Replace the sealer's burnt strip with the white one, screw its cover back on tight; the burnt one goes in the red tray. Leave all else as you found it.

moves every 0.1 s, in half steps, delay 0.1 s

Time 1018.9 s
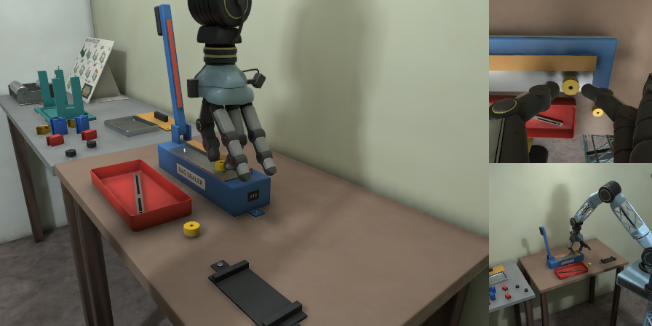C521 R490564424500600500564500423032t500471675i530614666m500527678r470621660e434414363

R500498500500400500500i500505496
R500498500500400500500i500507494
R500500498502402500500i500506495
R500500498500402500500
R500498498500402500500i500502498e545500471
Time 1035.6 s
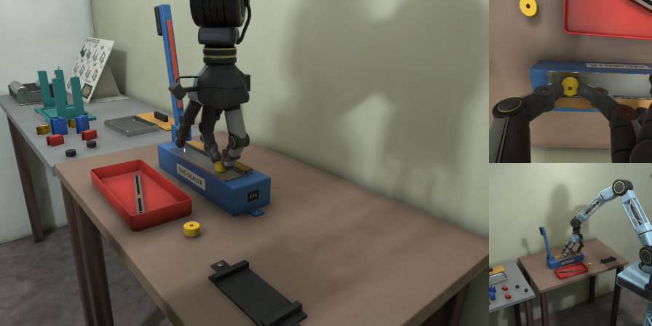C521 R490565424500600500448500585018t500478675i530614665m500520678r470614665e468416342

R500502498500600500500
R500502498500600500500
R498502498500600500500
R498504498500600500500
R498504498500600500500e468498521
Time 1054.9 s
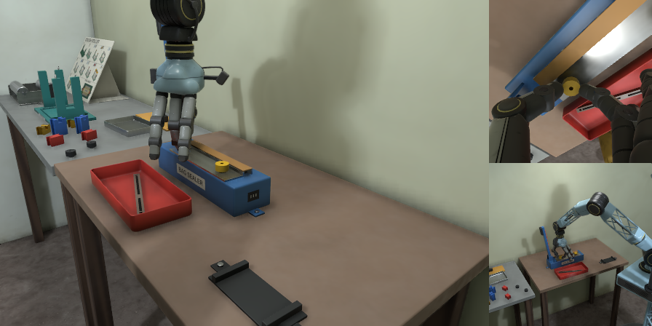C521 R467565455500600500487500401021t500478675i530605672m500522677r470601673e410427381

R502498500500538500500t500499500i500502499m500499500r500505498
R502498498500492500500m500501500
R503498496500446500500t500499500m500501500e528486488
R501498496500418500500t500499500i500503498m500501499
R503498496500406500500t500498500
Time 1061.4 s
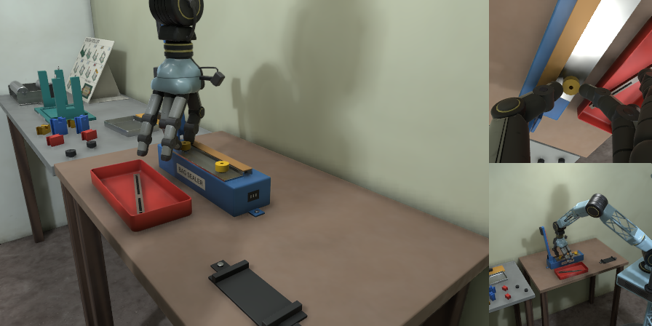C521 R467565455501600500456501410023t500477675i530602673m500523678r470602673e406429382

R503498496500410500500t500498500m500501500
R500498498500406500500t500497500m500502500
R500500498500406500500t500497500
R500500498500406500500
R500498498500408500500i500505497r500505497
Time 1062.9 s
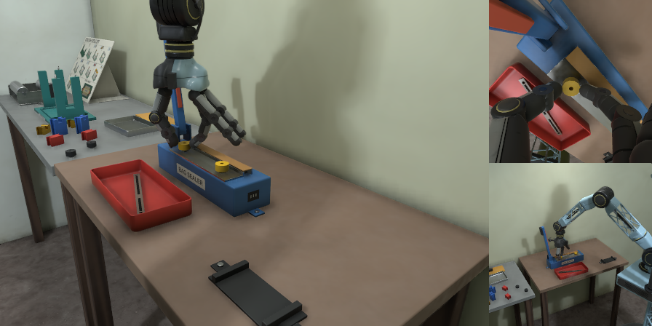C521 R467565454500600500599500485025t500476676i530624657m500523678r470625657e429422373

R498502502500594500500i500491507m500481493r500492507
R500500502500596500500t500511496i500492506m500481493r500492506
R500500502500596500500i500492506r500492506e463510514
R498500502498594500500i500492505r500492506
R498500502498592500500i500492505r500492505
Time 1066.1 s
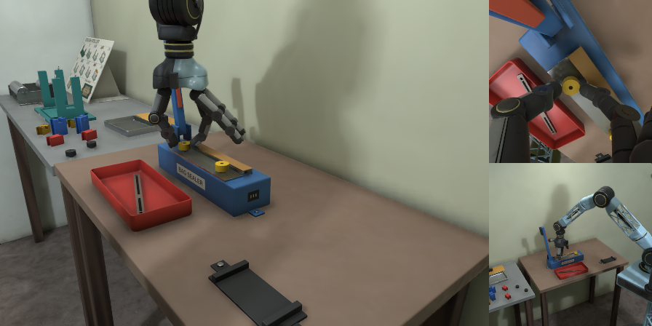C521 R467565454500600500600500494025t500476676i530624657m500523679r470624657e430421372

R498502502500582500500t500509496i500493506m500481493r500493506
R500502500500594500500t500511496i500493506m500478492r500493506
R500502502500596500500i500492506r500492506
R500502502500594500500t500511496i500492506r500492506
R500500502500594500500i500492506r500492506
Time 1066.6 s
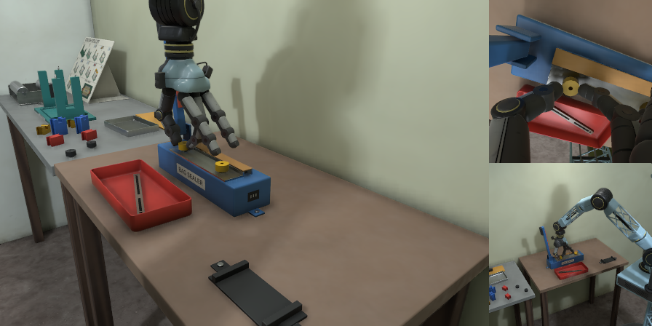C521 R467565454500600500576500434021t500477675i530617664m500522678r470617664e422423376

R500502502500594500500i500492505r500492505e467512517
R499502504498592500500i500493504r500492505
R500502502498592500500
R500502502500592500500i500495503r500493504
R500502502500594500500i500494503
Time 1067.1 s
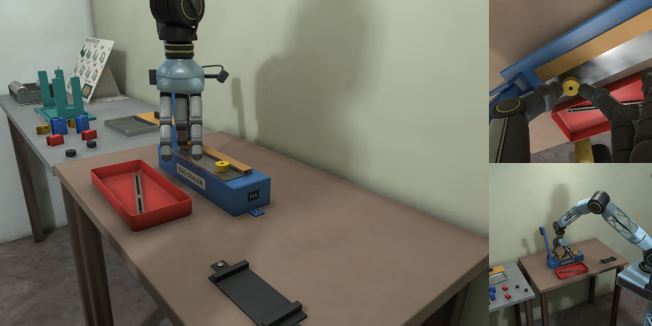C521 R467565454500600500512500401021t500477675i530605671m500522678r470606671e412426380

R500500502500574500500t500506499i500497501m500489497r500499501
R500498502498538500500t500499500i500503498m500501500r500504498
R500498500500490500500
R500500498500446500500
R503500496500418500500t500499500m500500499r500501499
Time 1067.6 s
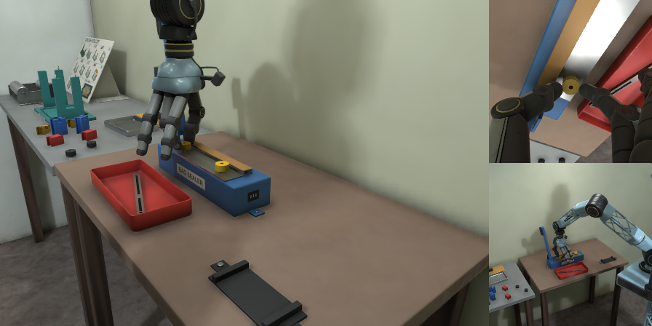C521 R467565455500600500459500409024t500476675i530604672m500523678r470604672e407429382

R502498498500406500500t500498500m500501500
R502498498500406500500t500496500m500503500
R500498498502406500500m500503500
R500498498502408500500t500499500
R500498498500408500500t500499500i500510494r500510494
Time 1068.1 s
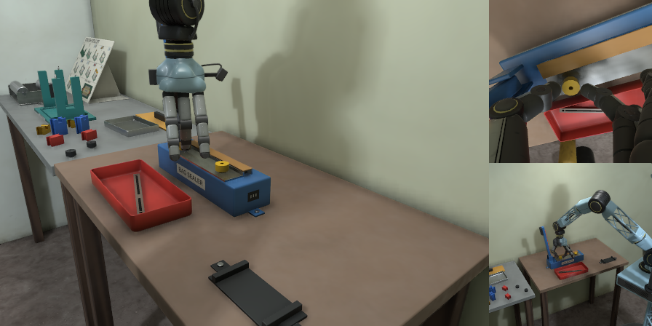C521 R467565454500600500535500406029t500473675i530605671m500526678r470605672e416425378

R500500498500408500500t500499501i500514490m500501500r500514490
R500500498500406500500t500498501i500515489r500513491
R500498498500408500500t500502501i500512490m500497500r500511491
R500500498500408500500t500504500m500495500
R500502500500428502500t500505500
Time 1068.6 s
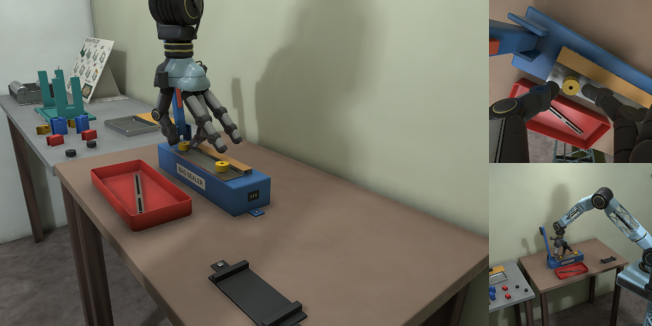C521 R467565454501600500592499461032t500472676i530621660m500527678r470618663e425422374

R502504500500462502500t500505500m500495500
R500502500500510500500t500501500m500497499
R498502500500554500500t500505498i500496504m500491497r500499501
R498502502500582500500t500509496i500493506m500484494r500495504
R500502502500594500500t500511495m500480492r500491507
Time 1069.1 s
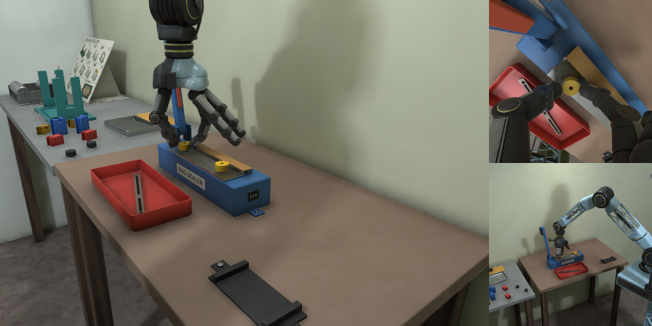C521 R467565454500600500598499478024t500476676i530624657m500523678r470623659e428422374

R498500502500594500500i500492506r500491507
R500500502500594500500t500512496i500492506m500480493r500492506
R500500502500592500500i500492506r500492505
R500502502500592500500i500492505r500492505
R500502502500592498500i500492505r500492505
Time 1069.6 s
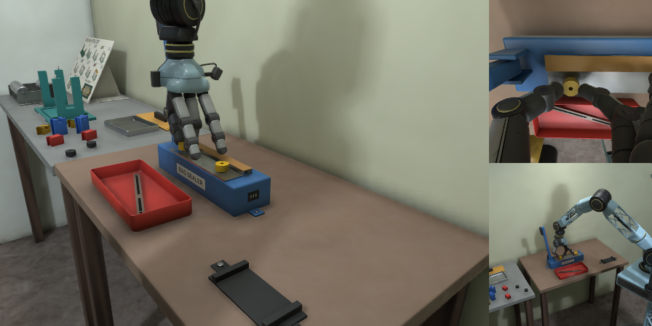C521 R467565454500600500550500413021t500478675i530612667m500522677r470611668e418424378

R500502502498594500500i500492505r500492505
R500502502498594500500t500511496i500492505r500493504
R500502502500592500500
R500500502500572498500t500505499i500499500m500489497r500499500
R500498500500538500500t500499500i500504497m500499500r500503498
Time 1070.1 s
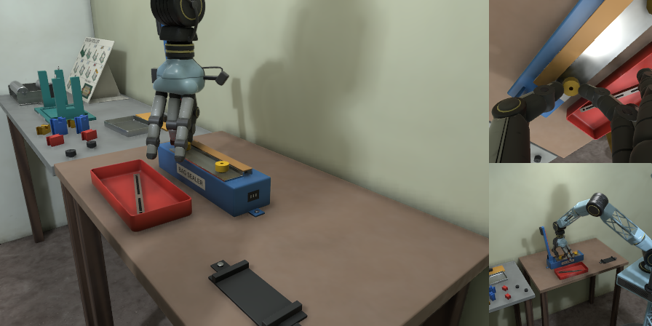C521 R467565455500600500471500404020t500478675i530601674m500522678r470600674e408428382

R500498500500492500500i500505497m500501500r500504498
R500498498500446500500t500499500
R500500498500416500500t500499500m500500499
R500500498500406500500t500499500m500501500
R500498498500406500500t500496500m500503500
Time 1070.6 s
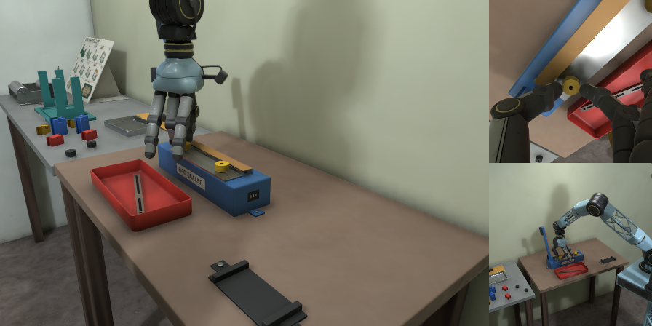C521 R467565455500600500485500401024t500476675i530605671m500524678r470604672e409427381

R500498498500408500500t500497500
R500498498500408500500i500502499r500502498
R500498498500408500500t500498500i500511493r500511492
R500498498500406500500t500498500i500514490r500515490e550486480
R500500498500406502500i500513490r500514490
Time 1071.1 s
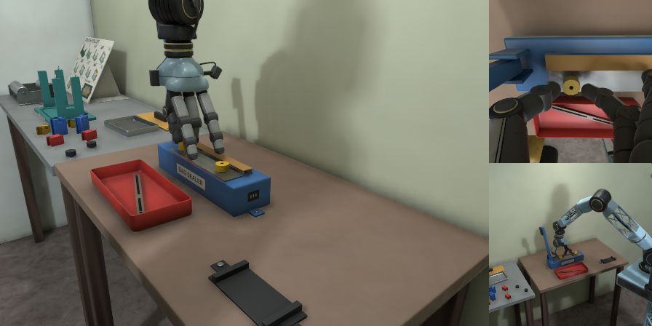C521 R467564454501600500563499422030t500473675i530608670m500527678r470606670e419423377

R502500498502408502500t500503501i500511491m500497500r500512490
R500500498502408500500m500495500
R498502500500428500500r500505496
R500504500500462500500t500505500m500495500
Rt500503499m500495499r500500501
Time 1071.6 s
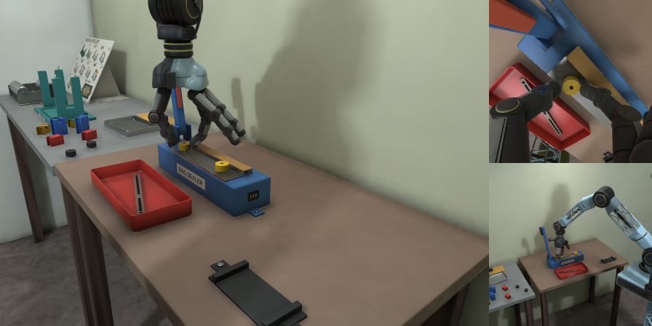C521 R467565454501600500599499489026t500475676i530625657m500524678r470624657e430421373

Rt500506497i500496503m500489496r500494506
Rt500511496i500492506m500481493r500493506
Rt500511496i500493506m500480492r500491507
Rt500512496i500492506m500479492r500492506
R498500500500506500500i500492506r500492506
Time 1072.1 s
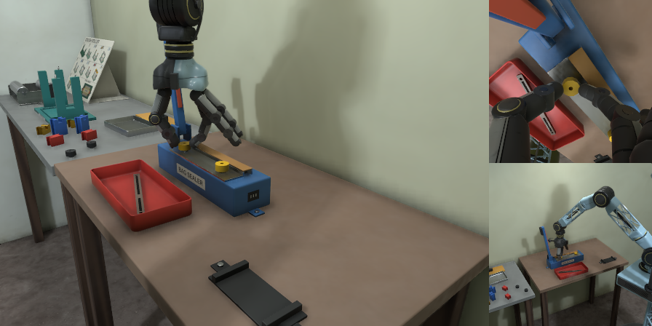C521 R467565454501600500600499494021t500478675i530618662m500522678r470618663e430421372

R498500500500536500500i500492506r500492505
R498500500500570502500i500492505r500492505
R498502502500590502500i500492505r500492505
R500502502500594500500i500492505r500492505
R500500502498594500500i500492504r500492504
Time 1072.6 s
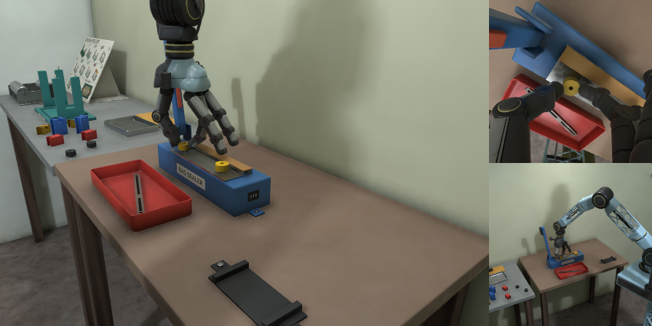C521 R467565454500600500593500463021t500478675i530608670m500522678r470607670e426422374

R500502502498594500500
R500502502500594500500
R500502502500594498500i500495502r500496502
R500502502500594498500
R500502502498592500500
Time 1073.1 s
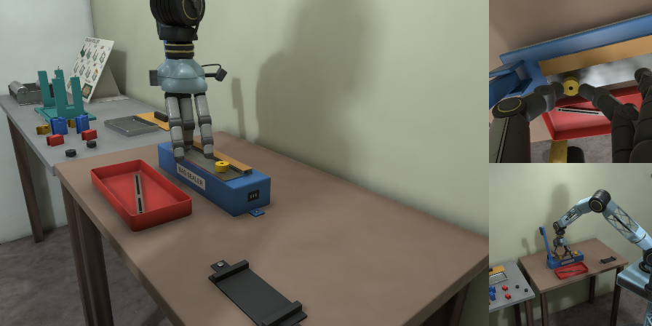C521 R467565454500600500527500404021t500478675i530598675m500522678r470598675e415425379

R500502502498592500500
R500502502500586500500t500508497m500484494
R500500500500556500500t500503499m500494498
R500498500500518500500t500499500i500501500m500501500r500501500
R500498500500468500500
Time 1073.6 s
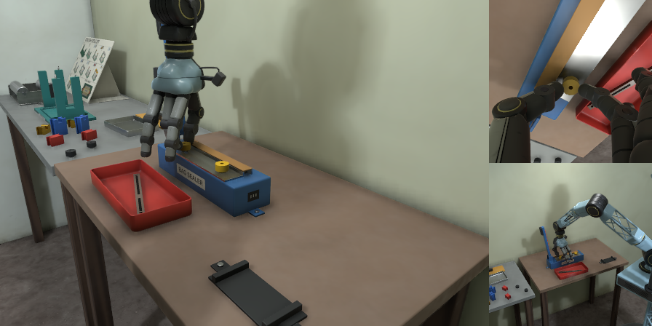C521 R467565455500600500457500410021t500478675i530595676m500522678r470595677e406429382

R500498498500428500500t500499500
R502498498500410500500t500499500m500501500
R502500498500406500500t500497500i500499500m500503500
R500500498500406500500t500496500m500504500
R500500498500406500500
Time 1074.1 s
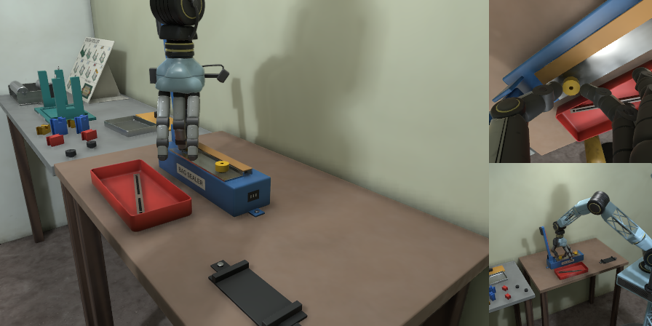C521 R467565455500600500510500401026t500476675i530596676m500525678r470596676e413426380

R500498498502408500500t500497500i500514493m500501500r500513493
R500498498502408500500i500520489r500520488
R500498498500408500500t500498500i500520488r500519488
R500498498500408500500t500501501i500519486m500498500r500518486
R500500500500408500500t500504501m500495500r500512490
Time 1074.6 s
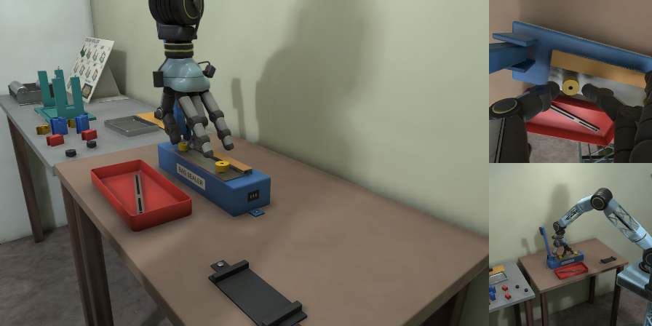C521 R467565454501600500575500434032t500472675i530610669m500527678r470610669e422423375

R502500498500414500500
R500502500500444502500t500505500i500502498m500495500
R500504500500484502500t500502499m500498499r500501499
R500504500500534500500t500505498i500498501m500492497r500497502
R498502502500570500500t500509497i500493506m500485495r500493506
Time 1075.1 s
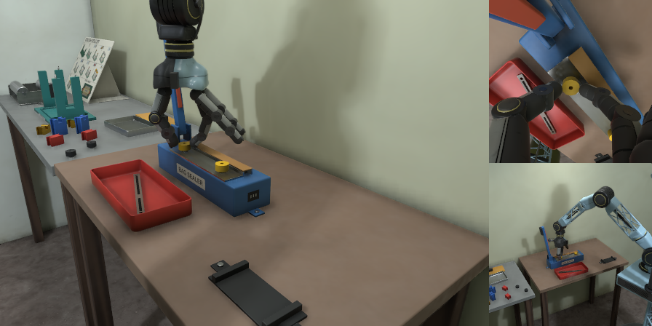C521 R467565454500600500600500492024t500476676i530624657m500523678r470624657e430422373

R498502502500590500500t500513495i500493506m500481493r500493506
R500502502500594500500i500492506m500481493r500492506
R500502502500594500500t500512496i500492506m500481493r500492506
R500502502500594500500i500492506r500492506
R500502502500594500500i500492505r500492505
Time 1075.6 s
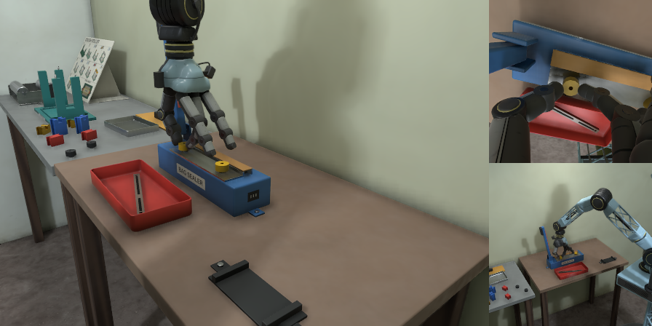C521 R467565454500600500576500435020t500478675i530616664m500521677r470616664e421423376

R500502502500594500500i500492505r500492505
R500502502498594500500i500492505r500492505
R500502502498594500500i500492505r500492505
R500504502498594500500
R500502500500588498500t500508497i500497501m500485495r500497501
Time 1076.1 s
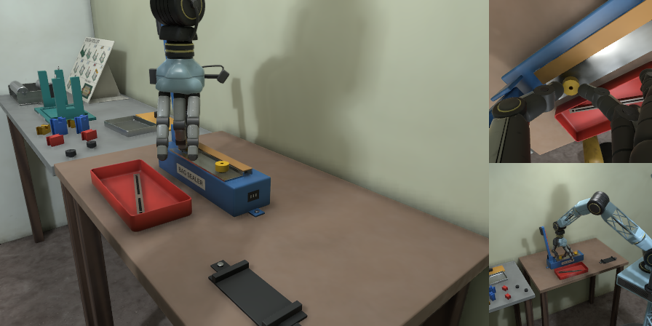C521 R467565455500600500495500400020t500478675i530603673m500521677r470603673e410427381

R500500500500558498500t500503499i500502499m500495499r500502499
R500500500500518500500t500499500i500504498m500501500r500504498
R500498500500466500500i500504498r500504498
R500498498500428500500t500499500m500501500
R500498498500410500500t500499500
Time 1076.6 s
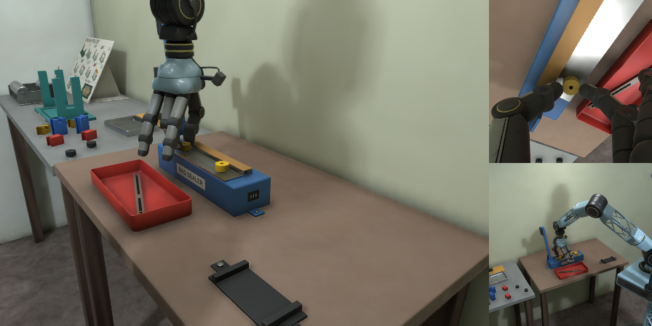C521 R467565455500600500463500407023t500477675i530603673m500523678r470603673e406429382

R502500498500408500500t500496500m500502500
R502500498500408500500t500496500
R500500498500406500500t500497500m500502500
R500498498500406500500t500498500i500504498r500504498
R500498498500408502500t500498500i500512492m500501500r500512492
